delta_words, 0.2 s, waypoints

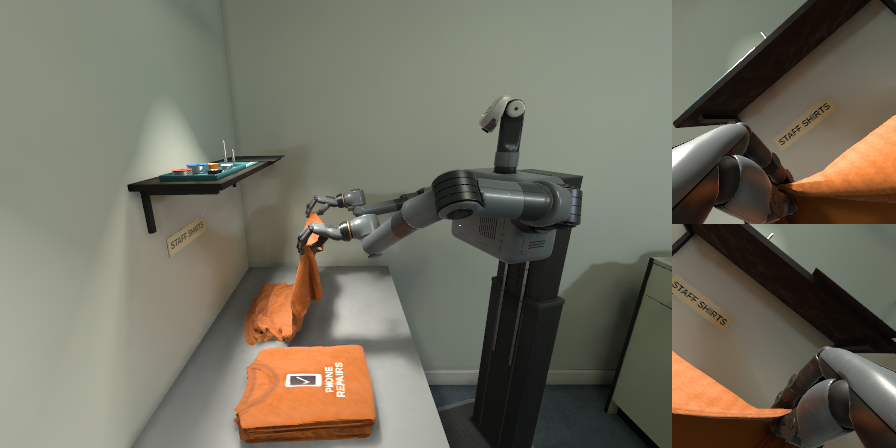R -121 368 1331, -68 74 -3, -74 -68 -2, 0, tips 16 40 124, 24 53 125, 6 51 126, -13 48 121. L -111 374 948, -66 75 -1, 75 66 1, 0, tips 16 -38 124, 24 -52 125, 6 -53 126, -13 -47 121. Base. Camera 722, -1 29 96, 100 2 0

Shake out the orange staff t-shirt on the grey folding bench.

R right 0t504529487i499484493m500488494r500500500 L right 0 tipleft 1t505469486i499518492m500510495r500500500 B500500500
